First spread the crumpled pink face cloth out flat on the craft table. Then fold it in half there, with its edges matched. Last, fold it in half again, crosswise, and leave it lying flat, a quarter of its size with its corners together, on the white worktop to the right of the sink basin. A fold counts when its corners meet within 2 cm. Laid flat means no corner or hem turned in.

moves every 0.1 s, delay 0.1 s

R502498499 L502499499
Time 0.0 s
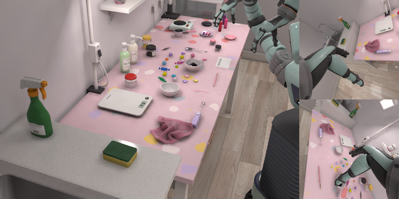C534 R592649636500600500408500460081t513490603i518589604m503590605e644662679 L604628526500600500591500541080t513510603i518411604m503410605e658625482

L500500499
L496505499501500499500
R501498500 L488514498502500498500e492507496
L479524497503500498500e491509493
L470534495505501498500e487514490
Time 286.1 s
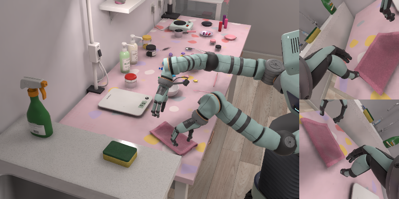C534 R513713538496600501448499415032t512517604i518562605m503561605e575687609 L533714496496599511594500534038t513488605i518437606m503438605e623699480

R496503479505504500500 L499502499504500499500t500496500i500501500m500501500
R495503479504504500500 L499502499504500499500
R495504479504504500500 L499503499504499499500t500498500i500499500
R496505480505504500500 L499503500504499499500t500493499i500504499m500502499
R498506483504504501500 L499505500503500499500t500498500i501500500m500499500
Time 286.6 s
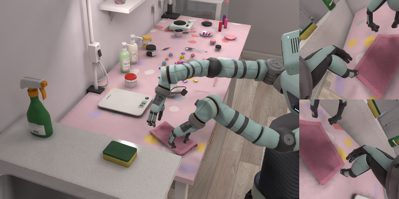C534 R509716527498599511441507419032t512517604i518562605m503561605e576685590 L531716496498598519593495535032t513484604i518440605m503439605e623697482

R499508487503503501500 L500508500503500499500i500499500m500499500
R500512493502502500500 L501513500
R502516497 L502516500
R502515499 L503515500
R502510501 L503510500
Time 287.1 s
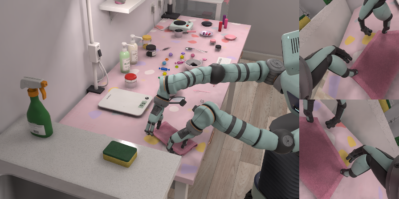C534 R508724523498599514439510421032t512517604i518562605m503561605e577688583 L530724496499598522593493535032t513483605i518439605m503438605e623701482

R504505501 L503505500
hold
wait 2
L503499500
hold
hold
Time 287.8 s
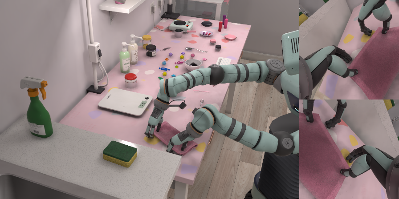C534 R508726523498599514439510421032t512517604i518562605m503561605e577689584 L530725496499598522593493535031t513483605i518439605m503438605e623702482

R503498502
hold
Rt501500501
R503499501
hold
Rt500506500i500495500m500495500 Lt500495500i500504500m500505500
hold
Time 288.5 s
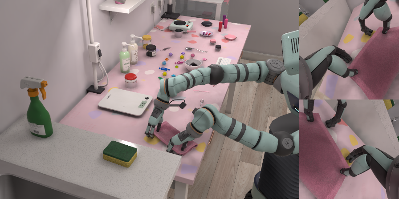C534 R508726523498599514439510421030t513518605i518561605m503560605e577689585 L530725496499598522593493535030t513482605i518440605m503439605e623702482

Rt500507499i500495500m500495500 Lt500495500i500504500m500505500
Rt500506499i500495500m500495500 Lt500495500i500504500m500505500
Rt500505500i500495500m500495500 Lt499495500i500504500m500505500
Rt500504500i500494500m500495500 Lt499495500i500504500m500505500
Rt500504500i500494500m500495500 Lt499494499i500504500m500505500
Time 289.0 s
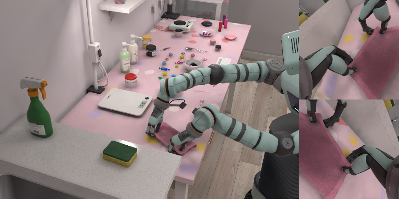C534 R508726523498599514439510421014t512526605i518552606m503552605e577689585 L530725496499598522593493535016t513476605i518446605m503448605e623702482

Rt500505500i500494500m500495500 Lt500494499i500504500m500505500
Rt500505500i500494500m500495500 Lt500494500i500505500m500505500
Rt500506500i500494500m500495500 Li500505500m500505500
Rt500506500i500493499m500495500 Lt500495500i500505500m500505500
Rt501507499i500493498m500495500 Lt500494500i500506500m500505500
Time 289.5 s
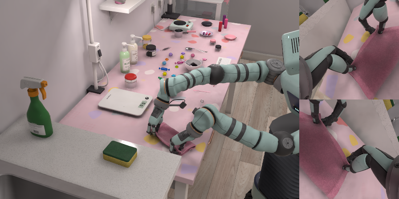C534 R508726523498599514439510421002t512530605i518544606m503545606e577689585 L530725496499598522593493535005t513471605i518452606m503455606e623702482

Rt501508499i500494498m500494500 Lt500493499i500506499m500506499
Rt501505499i500496499 Lt500497499i500507499m500507499
Rt501511497i499494498m500497498 Li500508498
Rt502517494i498490496m501495496
Rt502521493i498488495m501494496 Lt500489497i499505498m501503498
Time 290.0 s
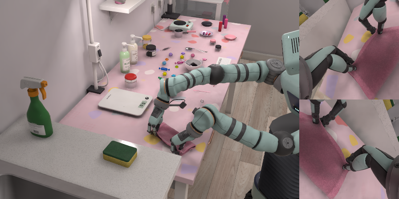C534 R508726523498599514439510421000t512531606i518543606m503542606e577689585 L530725496499598522593493535002t513473606i518457606m503459607e623702482

Rt502520493 Lt500483495i499507497m501505497
Lt501478493i498510496m501506496
hold
Li499509496m501507496
hold
hold
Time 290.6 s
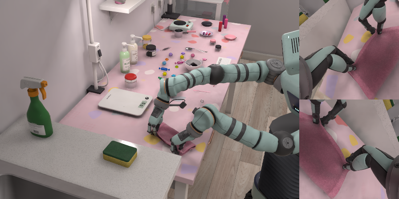C534 R508726523498599514439510421000t513532606i519543606m504542606e577689585 L530725497499598522593493535001t513470606i518457606m504458606e623702482

hold
R504492502 L504493501
R506485504499500501500 L506486503500500501500
R509482506497500502500e498493517 L509482506498500503500
R511481508495500503500 L512481508497500505500
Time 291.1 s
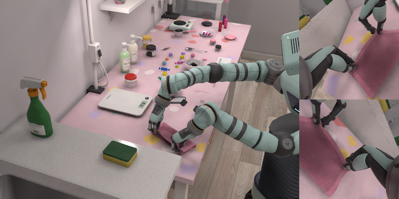C534 R510721524496599512439507421000t513532606i519543606m504542606e576687590 L531721498497598520594495535000t513470606i518456606m504458607e623702480

R513482510493500503500 L513482509497500505500
R513485510492500503500 L513485508496500505500
R510487508493500503500 L511487507497500505500
R509489506495500502500 L509489506498500504500
R506493504497500501500 L506493503
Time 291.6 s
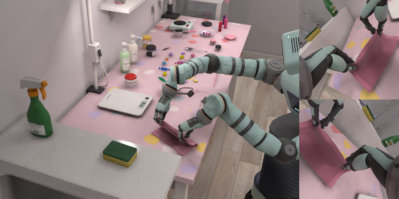C534 R515713529490600499439494421000t513532606i519543606m504542606e575686606 L536713502488598514593507535000t513470606i518456606m504458607e625706477

R503497501
hold
hold
hold
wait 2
R501498499
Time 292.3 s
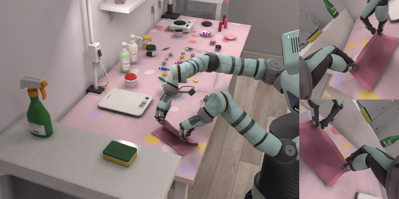C534 R515713529490599498439493421000t513532606i519543606m504542606e575686607 L537713502488598514593507535000t513470606i518456606m504458607e625706477

hold
hold
R502498500
hold
R500501499500499501500 L503501499499499501500
R498506497499498501500 L504506496499498501500
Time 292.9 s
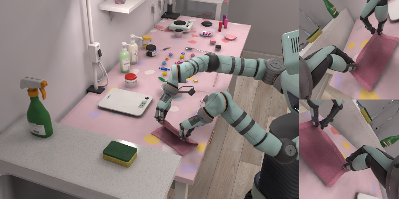C534 R515713529490599498439492421000t513532606i519543606m504542606e575686607 L537713502487598513593507536000t513470606i518456606m504458607e625706476

R497509495499498501500 L503510495500497501500
R496511495499498501500 L503510495500497501500e503507494
R497511496 L502511495
R499512497 L501512496500499500500
R499511498 L500511497
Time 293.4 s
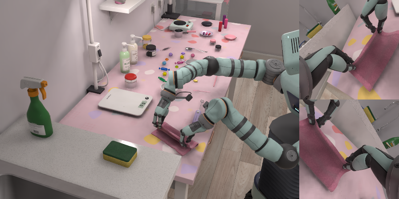C534 R512720526489599497441491419000t513532606i519543606m504542606e575689605 L537720500486598512592508539000t513470606i518456606m504458607e626710474

R499509499 L500510498
R500506499 L501506499
R501502500
hold
hold
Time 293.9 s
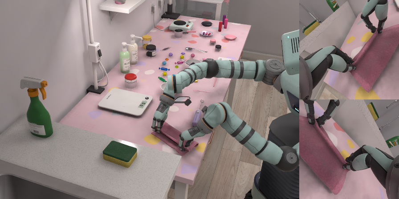C534 R512724526489599496441491419000t513532606i519543606m504542606e574692604 L537724499486598512591508540000t513469606i518456606m504458607e627712474

hold
R502493501 L502494500
R502488501 L502489500
R502489500 L502489499
R501492500 L501492498
R499498498 L498498496
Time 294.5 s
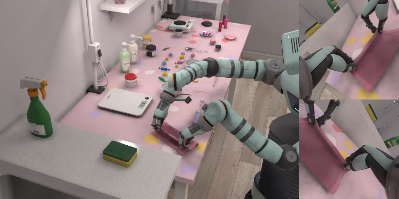C534 R512721526489599497441491420000t513532606i519543606m504542606e574691604 L537721499486598512591508540000t513469606i518456606m504458607e626711474

R498503497 L496504495
R499506498 L498507496
R500506499 L500507497
R501503500
L502500499
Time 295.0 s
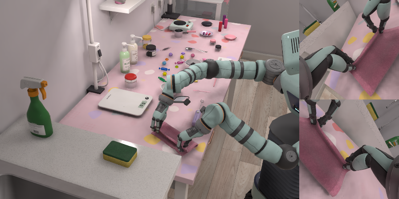C534 R511724525489599497441491419000t513532606i519543606m504542606e574692602 L535724497486598512591508540000t513469606i518456606m504458607e626711474

hold
hold
R501499499t502518493m500494497 L501499499
R500498498t501510496i498496498m500501498 L500498499t500490496i499504498m500500498
R500498498t500493499i500513501m499514500 L499498499t500505499i500488501m499486501
R500498498t500481499i500520500m500524501 L499498499t499516499i500480499m500477500
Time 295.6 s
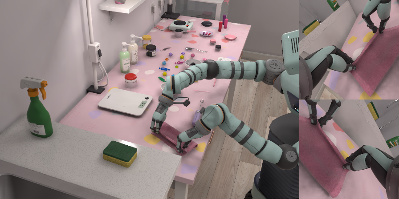C534 R510724524489599497441491419000t513533605i519543606m504543606e574692601 L534724497486598512591508540001t513469606i518455606m504457607e626711474

R500497498t501479500i499518500m500519500 L499498498t499519499i500481499m500481499
R500497497t500486500i499513499m500511499 L499498498
R500498497 L499498499t500506500
R500498497 L499498499i500499500
R500497498 L499498499
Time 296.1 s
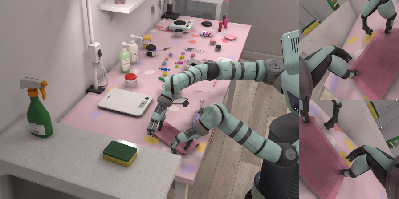C534 R509724523489599497441491419039t513514605i518565606m503566605e574692599 L532724496486598513592508539040t512487604i518434605m503435605e626710475

R501497498 L499498499
R501498498 L500498498
R500498497 L500498498
R500498497 L499498499
R500498498 L499498499
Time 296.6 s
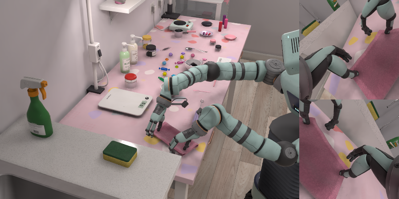C534 R508723521489599497441491419041t513513605i518566605m503566605e575692596 L531723495486598512592508539040t513487605i518434605m503434605e625708476

hold
hold
hold
R502487501500499500500 L502486500
R502476504 L504475500499502501500
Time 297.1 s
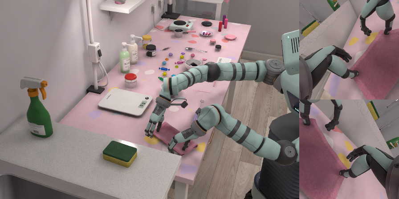C534 R507722521489599496442491419041t513513605i518566605m503566605e575691595 L530721495486598513592508539040t513487605i518434605m503434605e625706477

R502476515499496501500 L509475498497506501500
R501482526498493502500 L512480496495510501500
R499487533497492503500e500501528 L514484496494514500500
R499490536496491503500 L516487496494515500500
R499491535496491502500 L516488496494515501500
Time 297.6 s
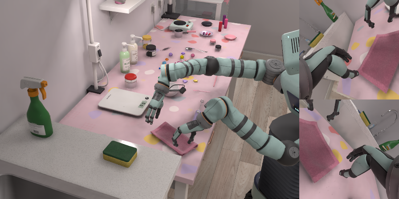C534 R506713535486598490453484413041t513513605i518566605m503566605e575690609 L536711493486599506597512519040t513487605i518434605m503434605e627705471

R500491533497491502500 L515488495494514501500
R500492528497492502500 L513489495495512500500
R500493522498494502500 L511492497496509500500
R500496512499497501500 L507495498498505500500
hold
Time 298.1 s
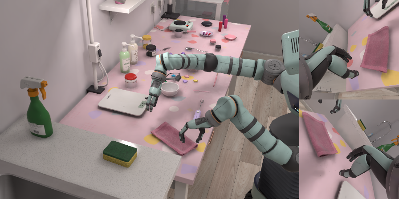C534 R505710548484597483465479409041t513513605i518566605m503566605e576692618 L542707492486599500599514498040t513487605i518434605m503434605e629706466

R502498500
hold
hold
Lt500502501i499497501m500504498
Lt500509501i498489501m500517489
Lt500517500i496482500m501524476
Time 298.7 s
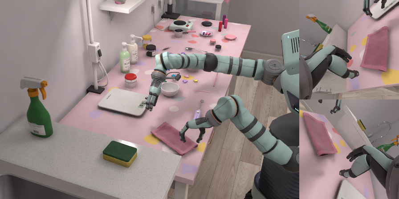C534 R505710548484597484465479409041t513513605i518566605m503566605e576691618 L542707492486599500599514498041t512489605i517432606m503437604e629706466

Lt500520498i496482498m502523465
Li497488497m502511471
Lm501504483
Lm500501493
hold
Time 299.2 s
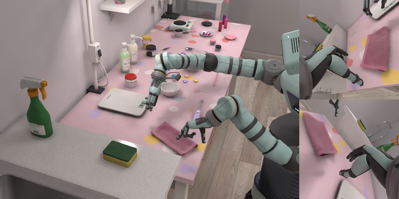C534 R505710548484597484465479409041t513513605i518566605m503566605e576691618 L542707492486599500599514498060t512510604i513411604m505463564e629706466

L501499501499501500500t500494501i500503501
L496501511495510500500t500496501i500505501
L491504521491519501500t500494500i500504501
L488505526489524501500t500498500i500504501
L488506528488526501500t500492501i500508502m500500499
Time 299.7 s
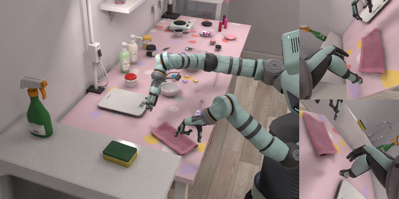C534 R505710548484597484465479409041t513513605i518566605m503566605e576691618 L538709498485599494597513477052t512504604i513415605m505464563e627704469

L488506528487526501500t500499500i500503500
L489506527488526502500
L490506526489525502500
L491507523490522501500i500498500
L494511516492515501500t500501500m500500501
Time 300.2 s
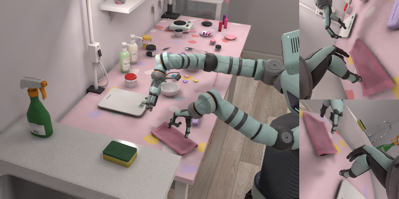C534 R505710548484597484465479409041t513513605i518566605m503566605e576691618 L529714514477595479571502430048t513502604i513419605m505464562e622695487

L499516508496508501500
L502516502
L503513500
L503507500500500500500
R502498500
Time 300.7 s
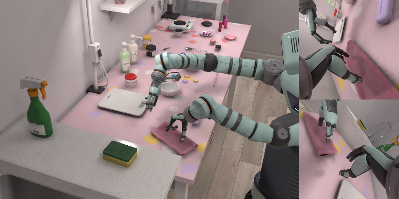C534 R505710548484597484465479409041t513513605i518566605m503566605e576691618 L528722516475594478566500425049t513503604i513418606m505464563e622698490

hold
hold
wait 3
L504499499
hold
L503498499
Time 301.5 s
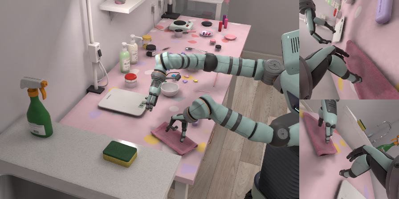C534 R505710548484597484465479409041t513513605i518566605m503566605e576692618 L528722516475594478566500425049t513503604i513418606m505464563e622699489

L503498499
hold
L502499500
L500502502
L500504503
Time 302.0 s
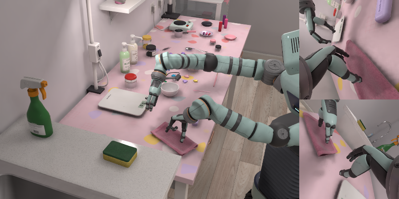C534 R505710548484597484465479409041t513513605i518566605m503566605e576691618 L527723516475594478566500425049t513503604i513418606m505464563e622698491

L501505502
L502505501
L503505500
L504504500
hold
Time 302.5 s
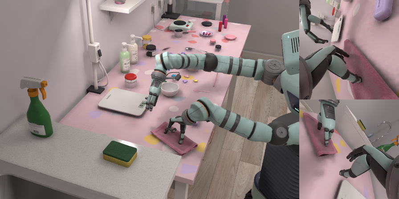C534 R506710548484597484465479409041t513513605i518566605m503566605e576691618 L527726517474594478566500425049t512503604i512418606m505464563e621699492

hold
Lt502497500i501502500
Lt502494500i501504500
hold
Lt501493500i501506500
Lt501493500i501506500
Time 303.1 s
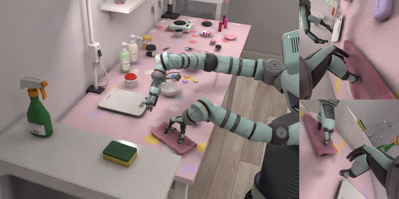C534 R505710548484597484465479409041t513513605i518566605m503566605e576692618 L527726517474594478566500425045t511500604i512420605m505464563e621699492

Lt502493501i501507501
Lt502493501i501507501
Li501507501
L503502498t502496500
hold
